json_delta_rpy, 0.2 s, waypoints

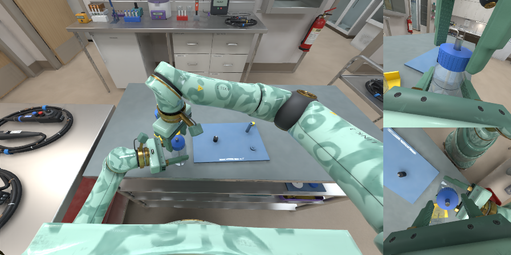R 365 56 148, 0 1 -100, -86 52 0, 66. L 366 41 78, 34 -91 -22, -94 -35 0, 57. Camera 120 2 532, 61 1 -79, 2 -100 0

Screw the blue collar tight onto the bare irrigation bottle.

{"right": {"position": {"x": 0.5, "y": -1.1, "z": 18.8}, "rotation": {"roll": -0.7, "pitch": 0.1, "yaw": 13.9}}, "left": {"position": {"x": -0.4, "y": -0.1, "z": -1.4}, "rotation": {"roll": 0.1, "pitch": 0.2, "yaw": -0.1}, "grip": 0.43}}
